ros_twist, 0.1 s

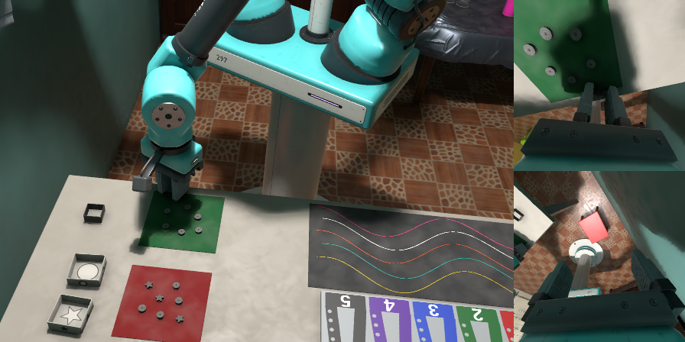R 642 -328 262, 0 0 -100, 0 -100 0, 94. L 601 39 23, 0 0 -100, 0 -100 0, 21. Camera 1165 515 758, -64 -35 -69, -53 85 6

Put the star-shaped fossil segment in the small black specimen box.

right_twist: {linear: {x: 0.000, y: 0.000, z: 0.000}, angular: {x: 0.00, y: 0.00, z: 0.00}}
right_gripper: {position: 0.094}
left_twist: {linear: {x: 0.001, y: 0.001, z: -0.025}, angular: {x: 0.00, y: 0.00, z: 0.00}}
left_gripper: {position: 0.021}
